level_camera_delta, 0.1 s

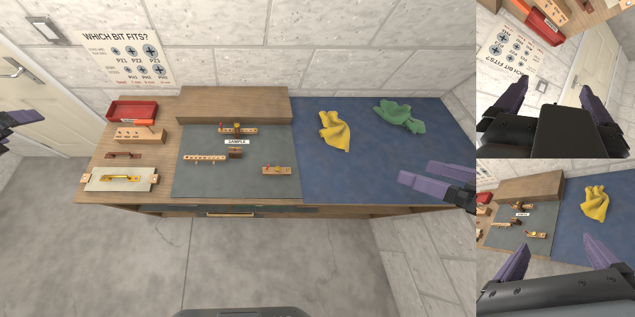R 412 337 125, -33 68 66, 94 16 30, 94. L -538 314 233, -27 62 74, -84 22 -50, 94. Base. Head -1 65. Camera 685, 0 90 43, 100 0 0

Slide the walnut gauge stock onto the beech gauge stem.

R500509500499500498476 L503505501500499499460 B500500500
